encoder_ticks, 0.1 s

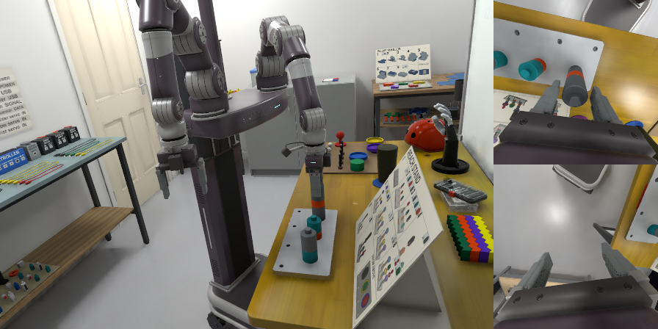R joints 66 28 11 133 -1 8 -13, 174 -445 982, 0 -1 -100, 78 62 0, 94. L joints -41 43 46 61 0 30 62, 387 -100 869, 1 0 -100, -34 94 0, 58. Torso joints 805. Base. Camera 850 -964 1364, -61 70 -37, 79 60 -13
2798,2371,2170,3556,2038,2137,1895,94,1576,2543,2571,2737,2043,2386,2752,58,805,0,0,2048

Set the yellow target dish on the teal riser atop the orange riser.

2798,2371,2170,3556,2038,2137,1894,94,1580,2496,2574,2767,2043,2401,2748,94,805,0,0,2048
